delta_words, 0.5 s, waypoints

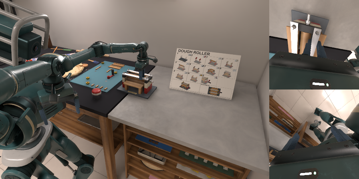R -281 440 521, 0 100 0, -83 0 -55, 110. L 48 544 1042, -1 100 1, -47 1 -88, 19. Base. Camera 1573, 0 52 85, 100 0 0

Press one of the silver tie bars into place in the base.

R right 0 tipaway 0 L down 4 away 2 tipnear 1 tipright 1 open 15 B500500500
